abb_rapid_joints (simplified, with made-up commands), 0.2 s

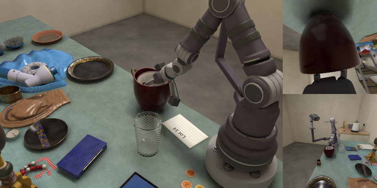R joints 55 36 18 127 18 -28 10, 234 -248 92, 44 -57 -70, 79 61 0, 45. Camera 231 424 550, 4 -80 -60, -100 -4 -1
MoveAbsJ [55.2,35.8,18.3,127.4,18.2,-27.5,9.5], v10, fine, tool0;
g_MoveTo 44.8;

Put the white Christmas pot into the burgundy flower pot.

MoveAbsJ [56.2,28.1,19.1,128.2,16.7,-20.7,8.9], v200, fine, tool0;
g_MoveTo 45.1;
